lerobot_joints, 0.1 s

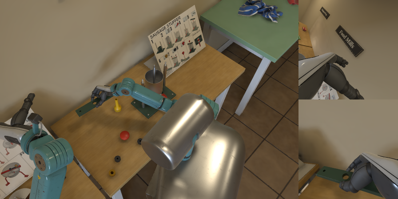R joints 27 23 -6 99 29 -61 55, 612 -252 917, 35 59 -73, 87 -50 1, 21, tips 15 21 124, 14 70 125, 6 45 63. L joints 100 21 -25 106 36 -101 123, 541 132 1467, 64 -76 -11, -75 -65 14, 96, tips 15 12 123, 21 -106 124, 4 -106 125. Torso joints 303. Base. Camera 44 336 2048, 23 -52 -82, -92 -40 0
{"right_j1.pos": 27.3, "right_j2.pos": 23.3, "right_j3.pos": -5.9, "right_j4.pos": 99.4, "right_j5.pos": 28.5, "right_j6.pos": -61.1, "right_j7.pos": 55.0, "right_grip.pos": 22, "right_thumb_x.pos": 14.5, "right_thumb_y.pos": 21.5, "right_thumb_z.pos": 124.4, "right_index_x.pos": 14.3, "right_index_y.pos": 70.2, "right_index_z.pos": 125.4, "right_middle_x.pos": 6.1, "right_middle_y.pos": 44.6, "right_middle_z.pos": 62.9, "left_j1.pos": 99.7, "left_j2.pos": 20.9, "left_j3.pos": -24.6, "left_j4.pos": 106.2, "left_j5.pos": 36.3, "left_j6.pos": -101.1, "left_j7.pos": 122.9, "left_grip.pos": 100, "left_thumb_x.pos": 15.1, "left_thumb_y.pos": 11.9, "left_thumb_z.pos": 123.1, "left_index_x.pos": 21.2, "left_index_y.pos": -105.6, "left_index_z.pos": 124.3, "left_middle_x.pos": 4.1, "left_middle_y.pos": -106.2, "left_middle_z.pos": 125.3, "t1.pos": 302.6, "forward.pos": 0.0, "left.pos": 0.0, "turn_left.pos": 0.0}

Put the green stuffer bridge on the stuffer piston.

{"right_j1.pos": 24.9, "right_j2.pos": 28.8, "right_j3.pos": -1.2, "right_j4.pos": 108.3, "right_j5.pos": 34.1, "right_j6.pos": -68.3, "right_j7.pos": 55.8, "right_grip.pos": 6, "right_thumb_x.pos": 17.5, "right_thumb_y.pos": 45.5, "right_thumb_z.pos": 117.4, "right_index_x.pos": 18.3, "right_index_y.pos": 45.4, "right_index_z.pos": 117.6, "right_middle_x.pos": 6.1, "right_middle_y.pos": 44.6, "right_middle_z.pos": 62.8, "left_j1.pos": 99.7, "left_j2.pos": 20.9, "left_j3.pos": -24.6, "left_j4.pos": 106.2, "left_j5.pos": 36.3, "left_j6.pos": -101.1, "left_j7.pos": 123.0, "left_grip.pos": 100, "left_thumb_x.pos": 15.1, "left_thumb_y.pos": 11.9, "left_thumb_z.pos": 123.1, "left_index_x.pos": 21.2, "left_index_y.pos": -105.6, "left_index_z.pos": 124.3, "left_middle_x.pos": 4.1, "left_middle_y.pos": -106.1, "left_middle_z.pos": 125.3, "t1.pos": 302.7, "forward.pos": 0.0, "left.pos": 0.0, "turn_left.pos": 0.0}
